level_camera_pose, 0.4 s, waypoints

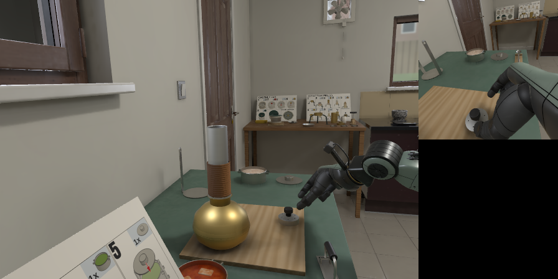R 255 339 807, -65 73 21, 31 0 95, 39, tips 19 16 148, 19 95 150, 8 53 89, -13 48 79. Camera 426, -1 19 98, 100 5 0
R564585452435573521531500595039t500500500i500500500m500500500r500500500

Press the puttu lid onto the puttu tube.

R557592454435573521531500595016t500516500i501485500
